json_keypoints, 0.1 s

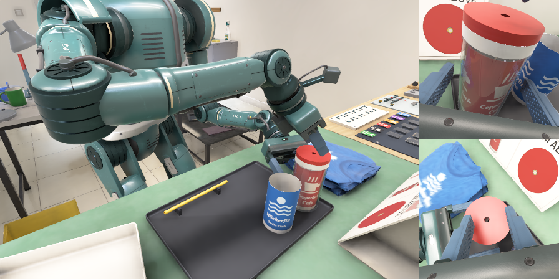R 553 -40 181, 44 43 -78, 68 -74 -2, 44. L 542 -21 75, 71 -65 -28, -68 -73 -1, 92. Base. Camera 599 -548 435, -46 75 -47, 85 53 0
{"right": {"points": [500.1, -91.4, 275.0, 531.9, -16.0, 181.7, 575.0, -63.0, 180.2]}, "left": {"points": [457.5, 57.4, 109.2, 503.9, -61.8, 74.8, 580.2, 20.7, 75.4]}, "base": [0.0, 0.0, 0.000]}

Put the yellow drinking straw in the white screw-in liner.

{"right": {"points": [502.1, -138.4, 283.0, 513.0, -44.7, 198.0, 580.4, -92.6, 194.2]}, "left": {"points": [435.8, 80.6, 137.2, 470.1, -39.5, 92.9, 553.9, 35.3, 97.6]}}
